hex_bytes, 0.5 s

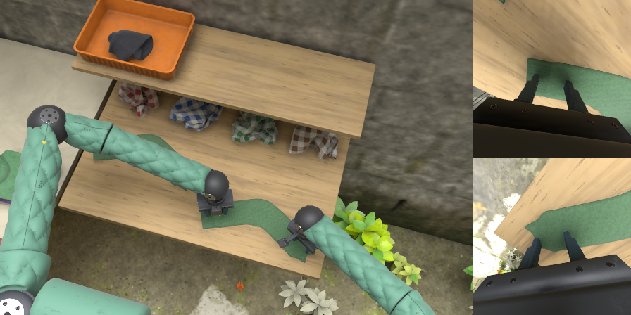R 220 1683 567, 0 100 0, -68 0 73, 46. L -59 1682 677, 0 100 -1, 99 1 13, 50. Base. Camera 1705, 0 89 46, 100 -1 0

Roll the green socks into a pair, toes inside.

80580384280080080095A7FB8078468008008008BD800800800
